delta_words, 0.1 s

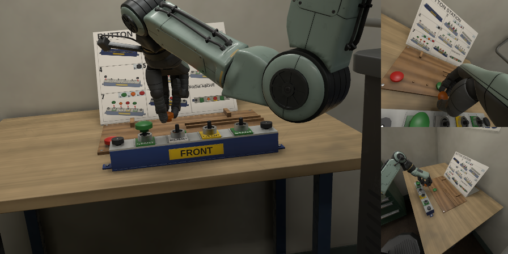R -73 243 922, -1 100 1, 28 0 96, 19, tips 20 37 148, 31 75 150, 7 76 150, -13 50 69. Base. Camera 331, -2 29 96, 100 7 0

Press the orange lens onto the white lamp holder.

R right 15 up 9 near 36 tipaway 0 close 15t503532488i497485495m500483493r500502499 B500500500
